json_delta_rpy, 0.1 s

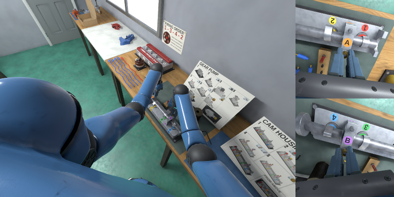R 565 123 125, 0 -1 -100, -2 100 -1, 12. L 655 312 125, 0 0 -100, 41 91 0, 12. Base. Camera 95 39 846, 54 32 -78, 51 -86 0

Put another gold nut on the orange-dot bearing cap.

{"right": {"position": {"x": -0.4, "y": 0.4, "z": -0.1}, "rotation": {"roll": -0.1, "pitch": -0.1, "yaw": -12.8}, "grip": 0.00}, "left": {"position": {"x": -0.1, "y": 0.4, "z": -0.2}, "rotation": {"roll": 0.0, "pitch": 0.0, "yaw": -12.4}, "grip": 0.00}}
